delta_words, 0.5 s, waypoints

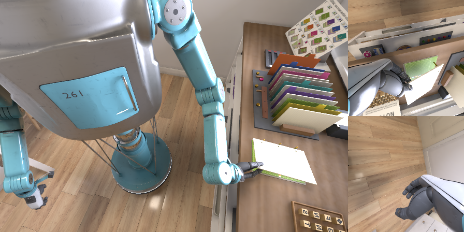R -623 845 113, -37 84 41, 7 46 -88, 40, tips 15 19 125, 21 74 125, 4 75 126. L 325 617 179, 96 -4 29, -8 -98 16, 0, tips 15 -41 124, 21 -53 125, 3 -53 124. Base. Camera 1464, 0 84 55, 100 0 0

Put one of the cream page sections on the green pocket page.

R right 0 open 1t500499500i500500501m500500500 L right 29 down 9 away 18 tipaway 1 ccw 2 tipright 2t502472486i499519491m501510495
